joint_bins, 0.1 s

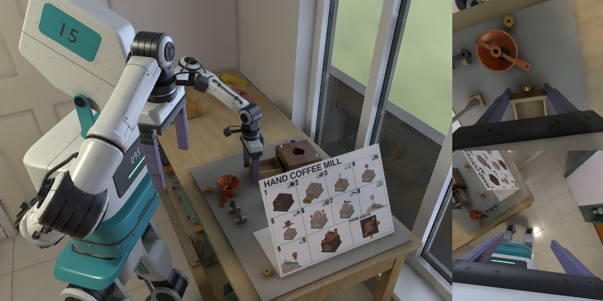R joints 133 23 -74 93 -45 115 -94, 294 -83 484, 0 0 -100, 0 -100 0, 128. L joints 94 88 -112 114 83 -73 -121, 346 434 48, 0 -1 -100, -52 85 -1, 89. Torso joints 375. Base. Camera 615 -675 1001, -25 76 -60, 96 28 -4

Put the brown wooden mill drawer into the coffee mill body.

128 128 128 128 128 128 128 255 128 127 128 126 129 128 127 170 128 128 128 128
